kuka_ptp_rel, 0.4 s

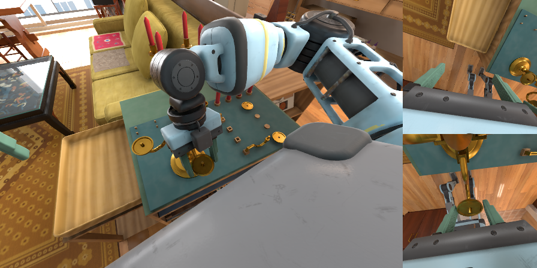R joints 125 36 -88 125 115 -92 88, 323 -120 209, -36 -1 -93, 2 -100 0, 58. L joints 130 47 -76 109 -78 107 -116, 473 225 306, 0 0 -100, 0 -100 0, 110. Torso joints 344. Base. Head -32 54. Camera 197 -39 534, 50 -31 -81, -53 -85 0

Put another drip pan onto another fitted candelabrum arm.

R: PTP_REL {A1 0.95, A2 -0.06, A3 0.89, A4 -0.17, A5 1.45, A6 -0.71, A7 0.27}
R: GRIP(68.6)
L: PTP_REL {A1 0.01, A2 0.04, A3 0.01, A4 0.06, A5 0.02, A6 0.00, A7 0.02}
